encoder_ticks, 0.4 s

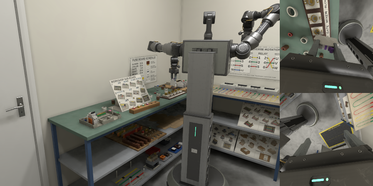R joints -30 147 60 116 -77 47 100, 419 -258 531, 0 0 -100, 90 -44 0, 110. L joints 99 64 -115 127 -74 -7 -59, 379 401 193, 0 0 -100, -50 -87 0, 44. Torso joints 902. Base. Camera -1741 -383 635, 84 48 -25, 49 -87 -1
1709,3717,2736,3363,1176,2581,3191,110,3176,2782,743,3497,1202,1971,1377,44,902,0,0,2048

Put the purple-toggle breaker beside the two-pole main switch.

1708,3716,2735,3362,1176,2580,3189,110,3177,2780,743,3497,1201,1972,1380,34,902,-128,-5,2105
